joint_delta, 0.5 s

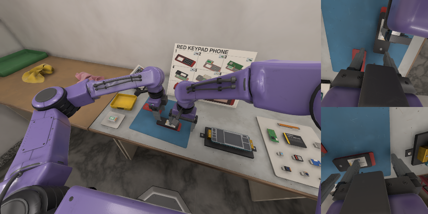R joints 151 -11 30 102 6 -58 62, 447 -27 30, -1 -2 -100, -17 -99 3, 94. L joints 96 38 91 101 -46 -106 -3, 488 88 48, -3 -13 -99, -99 17 0, 58. Torso joints 590. Base. Head 11 48. Camera 128 15 504, 65 13 -75, 19 -98 0

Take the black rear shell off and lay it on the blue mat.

R459489507476457493540500 L526472459527492464567500 B500500500 E499500
